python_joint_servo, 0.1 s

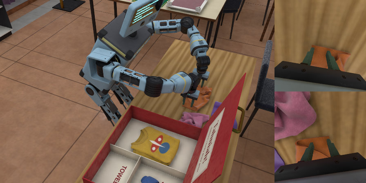R joints 120 10 -107 74 -84 76 151, 558 -36 821, -2 -2 -100, -100 -3 2, 44. L joints 129 29 -121 86 -78 65 142, 567 189 820, 0 0 -100, 100 0 0, 40. Torso joints 382. Base. Camera 793 -1297 2056, -32 67 -67, 90 44 0
right.servo_j([2.091, 0.181, -1.864, 1.298, -1.464, 1.319, 2.634])
right.gripper.move(0.044)
left.servo_j([2.249, 0.512, -2.105, 1.499, -1.367, 1.141, 2.470])
left.gripper.move(0.040)
torso.move(0.382)
base.move(0.000, 0.000, 0.000)

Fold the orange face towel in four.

right.servo_j([2.086, 0.180, -1.867, 1.295, -1.467, 1.315, 2.634])
left.servo_j([2.246, 0.511, -2.106, 1.497, -1.369, 1.138, 2.470])
